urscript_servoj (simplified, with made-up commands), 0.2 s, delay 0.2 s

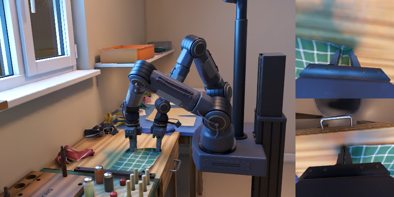R joints -67 59 -32 115 22 23 23, 346 38 779, 12 0 -99, 0 100 0, 3. L joints -1 59 26 94 -56 54 -120, 474 42 774, 0 1 -100, 0 -100 -1, 32. Torso joints 466. Base. Camera 41 1355 1353, 25 -94 -23, -97 -25 -4
right: servoj([-1.1636, 1.0218, -0.5626, 2.0012, 0.3905, 0.3982, 0.4066])
right: rq_move(249)
left: servoj([-0.0220, 1.0253, 0.4575, 1.6375, -0.9751, 0.9431, -2.0859])
left: rq_move(181)
set_torso([0.466])
set_base([0.000, 0.000, 0.0000])

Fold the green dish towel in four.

right: servoj([-1.1650, 1.0203, -0.5640, 2.0009, 0.3899, 0.4005, 0.4072])
right: rq_move(242)
left: servoj([-0.0180, 1.0291, 0.4499, 1.6386, -0.9791, 0.9445, -2.0890])
left: rq_move(199)
set_base([0.000, 0.000, -0.0002])
